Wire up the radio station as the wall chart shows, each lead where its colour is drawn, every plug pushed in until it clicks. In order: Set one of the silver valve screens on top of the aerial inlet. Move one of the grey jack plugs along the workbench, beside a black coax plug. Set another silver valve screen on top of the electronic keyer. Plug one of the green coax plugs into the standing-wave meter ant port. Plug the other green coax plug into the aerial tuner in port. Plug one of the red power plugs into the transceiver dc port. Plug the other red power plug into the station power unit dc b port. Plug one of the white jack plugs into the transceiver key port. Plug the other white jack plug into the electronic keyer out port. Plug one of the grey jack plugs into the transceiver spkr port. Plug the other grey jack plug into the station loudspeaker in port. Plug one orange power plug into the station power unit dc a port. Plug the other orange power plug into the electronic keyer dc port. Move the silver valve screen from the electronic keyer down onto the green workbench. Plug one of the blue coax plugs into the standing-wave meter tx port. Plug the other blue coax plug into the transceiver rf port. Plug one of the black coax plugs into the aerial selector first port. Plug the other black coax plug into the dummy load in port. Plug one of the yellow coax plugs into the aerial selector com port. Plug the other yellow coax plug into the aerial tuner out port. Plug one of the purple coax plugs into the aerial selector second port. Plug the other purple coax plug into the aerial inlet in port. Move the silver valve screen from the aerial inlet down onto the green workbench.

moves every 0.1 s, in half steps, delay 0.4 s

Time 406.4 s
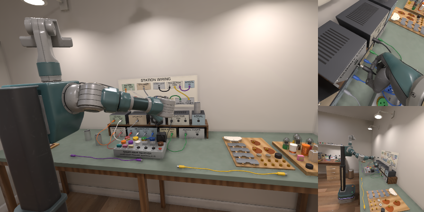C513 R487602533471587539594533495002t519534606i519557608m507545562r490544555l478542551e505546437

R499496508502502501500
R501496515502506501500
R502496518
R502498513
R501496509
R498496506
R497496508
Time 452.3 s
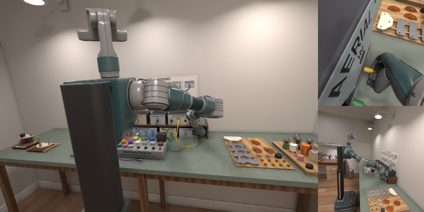C513 R565630525475584548588541475003t516535605i518561608m506546562r490543556l478542551e563549431

R497498497i499504500m500500506r500498506l501498506
Rm500500506l500499503
Ri500499501m500499505r500500503
R499500496m500499504r500500502l500500502
Rt501500501i500499500m500499503r500500502
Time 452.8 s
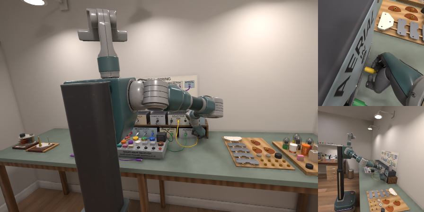C513 R565629526474584548588541476012t516528606i517566607m506545566r490541558l478541553e563549431

Rr500500502
Rr500500502l500500502
hold
R493488485t500499500i500501500
R487468464l501499501
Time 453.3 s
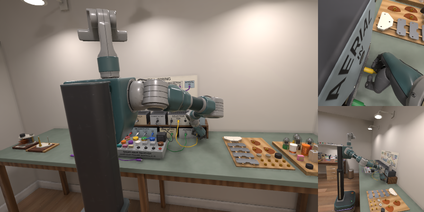C513 R565630525474584548588541475013t517527606i517567608m506544573r490540564l478540557e563549431

R474456440e536472451
R459458424e537472443
R443466414e533476442
R438472412e528482444
R433474413e522486449
R433478413e519486454
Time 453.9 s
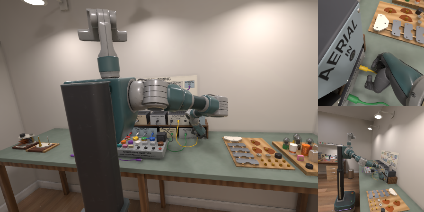C513 R563625519475584548588541476014t517527607i517568608m506543574r490540566l479539560e568546425

R428478415
R424480422
R415480434500494500500
R407484446499486497500
R398486458498476493500
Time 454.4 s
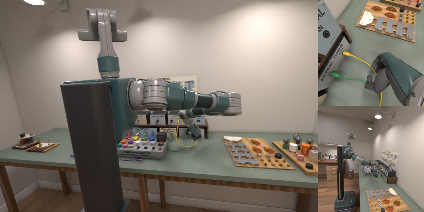C513 R548617497475584548588540476014t517526607i517568608m506543574r490540566l479539560e575541411

R393490473499468491500e483518543
R390492487501462490500e476520557
R391496497501460490500e468524565
R389498501501462490500e458530572
R389498503501462490500e453528574
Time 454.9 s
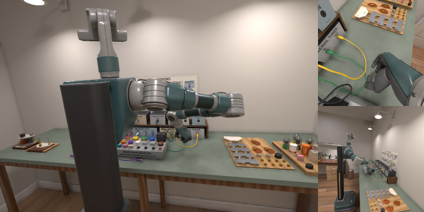C513 R527612481473585545591538483014t517526607i517568608m506543574r490540566l479539560e575542410

R388496505503462491500e446526574
R390496506503462491500e441524572
R390496506503462491500e439520570
R390498506505462491500e432516567
R390498506507462492500e429514562
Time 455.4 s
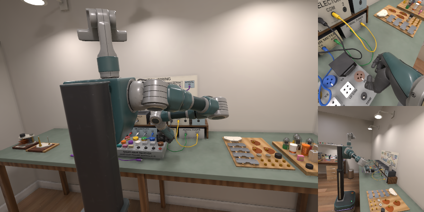C513 R499611479466587536594530515014t517526607i517568608m506543574r490540566l479539560e565549428

R391498504507462492500e426510559
R390496506506460494500e426506554
R390496506506460494500e425502550
R390496506506462494500e423500545
R391498502508462494500e422498540
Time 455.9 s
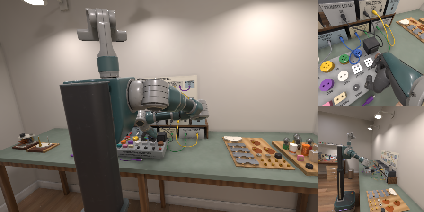C513 R471611480462588528586522547014t517526607i517568608m506543574r490540566l479539560e547554446

R390496499508462494500e422496536
R391494496508462494500e423494532
R389492490510462497500e422492528
R390494487510460497500e424492522
R393492484510462497500e428492517
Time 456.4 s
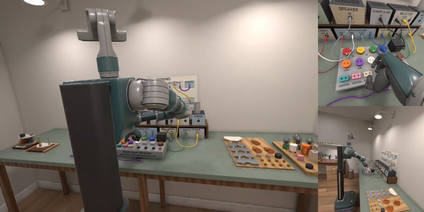C513 R443610482459589520565513574014t517526607i517568608m506543574r490540566l479539560e527555459

R400492482510464497500e437508505
R414492480509468499500e451530493
R435494481506476500500e469540485
R460496486504484501500e481532487
R481496493
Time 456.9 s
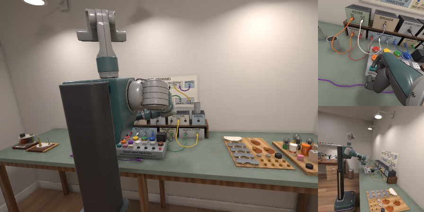C513 R415609479457590512537505593014t517526607i517568608m506543574r490540566l479539560e507554466

hold
hold
hold
hold
hold
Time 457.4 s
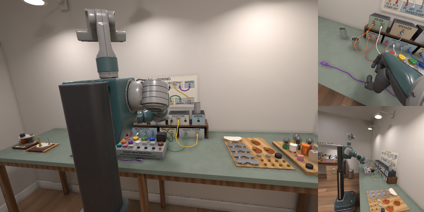C513 R401607476456589509519500598014t517526607i517568608m506543574r490540566l479539560e498560464

R500502500
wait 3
B500503500
B499512500
B499524500
B498537500
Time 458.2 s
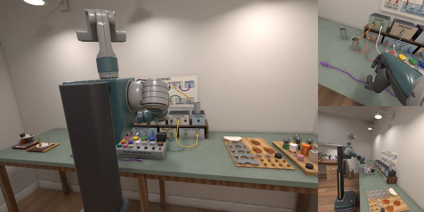C513 R401607476455589509519500598014t517526607i517568608m506543574r490540566l479539560e499560464

B498548500
B497556500
B497559500
B497558500
B497554500
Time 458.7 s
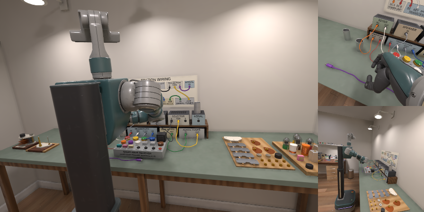C513 R391607477455589509519500598014t517526607i517568608m506543574r490540566l479539560e490560465

B498548500
B498539500
B499527500
B499514500
hold
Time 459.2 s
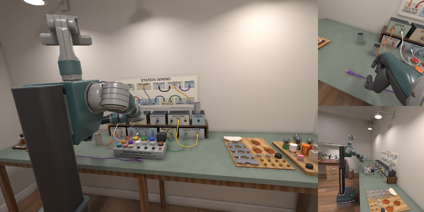C513 R361607481455589509519500598014t517526607i517568608m506543574r490540566l479539560e462560469

hold
hold
hold
R496500499
hold
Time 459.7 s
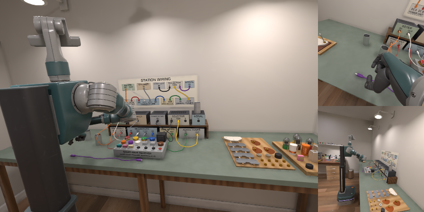C513 R352607483455589509519500598014t517526607i517568608m506543574r490540566l479539560e450560471

hold
hold
R501520503e507524487
R502542507e509546474
R503556510e512558466
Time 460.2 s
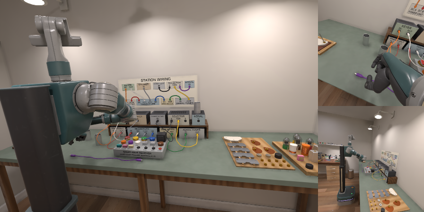C513 R352607483455589509519500598014t517526607i517568608m506543574r490540566l479539560e450560471

R503554510500502500500e510554465
R503548510e507538475
R502536507
R501520503
hold
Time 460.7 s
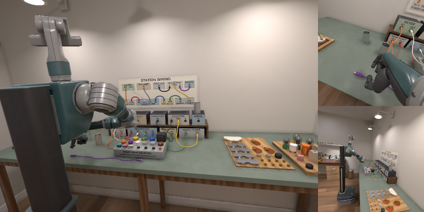C513 R352615485455589509519500598014t517526607i517568608m506543574r490540566l479539560e451567467

hold
hold
R484514503e486518486
R468528506e471538473
R460542505500502500500e464554458
R462544506e464556451
